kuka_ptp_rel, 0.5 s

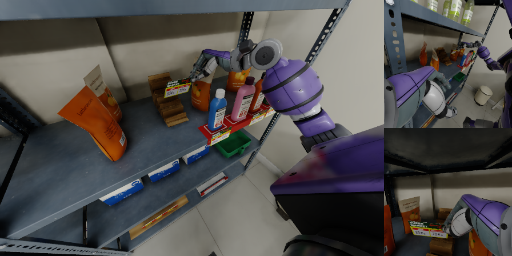R joints 46 57 9 115 78 -60 35, 532 -274 204, 33 64 -69, 93 -10 35, 0, tips 15 39 124, 17 50 125, 7 45 63, -10 42 56. L joints 96 118 -62 125 157 -74 -17, 241 280 214, -41 -58 -71, -82 58 0, 46, tips 15 -16 124, 23 -78 126, 6 -77 125, -10 -40 66. Torso joints 426. Base. Head -31 44. Camera 158 -43 388, 61 -37 -70, -52 -85 0

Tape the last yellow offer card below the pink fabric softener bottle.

R: PTP_REL {A1 -24.90, A2 -9.44, A3 31.01, A4 13.30, A5 9.12, A6 -10.18, A7 -5.91}
L: PTP_REL {A1 -0.14, A2 -0.07, A3 -0.35, A4 0.07, A5 -0.18, A6 0.21, A7 -0.18}
SET_torso({t1 1.7})
